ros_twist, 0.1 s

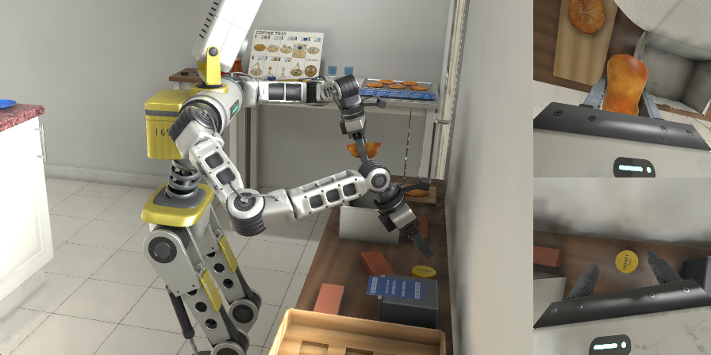R 614 -321 93, 57 15 -81, 25 -97 0, 86. L 480 101 166, 31 2 -95, -5 -100 -4, 51. Base. Camera 448 -1672 732, -14 93 -35, 99 15 2

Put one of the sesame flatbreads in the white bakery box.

right_twist: {linear: {x: 0.000, y: 0.000, z: 0.000}, angular: {x: 0.00, y: 0.00, z: 0.00}}
right_gripper: {position: 0.086}
left_twist: {linear: {x: 0.045, y: -0.203, z: 0.032}, angular: {x: -0.08, y: -0.03, z: -0.04}}
left_gripper: {position: 0.051}
cmd_vel: {linear: {x: 0.000, y: 0.000}, angular: {z: 0.00}}
